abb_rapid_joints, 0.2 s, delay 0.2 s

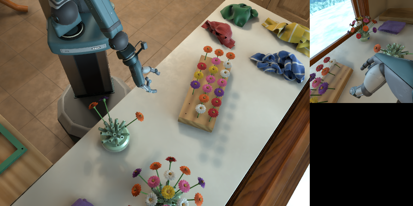R joints -41 11 138 -9 86, 399 340 204, -2 78 -63, 85 -32 -42, 40, tips 15 9 124, 15 84 126, 7 44 74. Torso joints 618. Base. Camera 1047 192 1177, -49 11 -87, 18 98 3
MoveAbsJ [-40.9,10.9,137.7,-9.2,86.4], vmax, fine, tool0;
g_MoveTo 40.3;
Set_thumb [14.6,8.7,124.2];
Set_index [15.2,84.3,125.6];
Set_middle [6.7,43.7,74.3];
Set_torso [617.9];
Set_base [0.0,0.0,0.0];

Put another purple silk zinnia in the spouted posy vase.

MoveAbsJ [-50.3,27.0,128.3,-33.5,76.2], vmax, fine, tool0;
g_MoveTo 40.4;
Set_thumb [14.6,8.0,124.2];
Set_index [15.1,84.8,125.5];
Set_middle [6.7,43.8,73.8];
